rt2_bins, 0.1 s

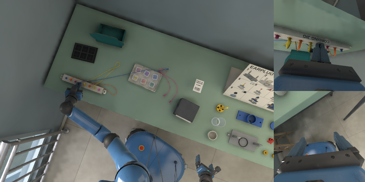R 298 -184 765, 49 8 -87, -2 -99 -10, 94. L 243 749 841, 61 30 -74, -42 91 2, 5. Base. Camera 303 349 2245, 8 6 -99, 57 -82 0

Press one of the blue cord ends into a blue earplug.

0 128 128 128 128 128 128 0 128 128 130 128 128 128 255 128 128 128
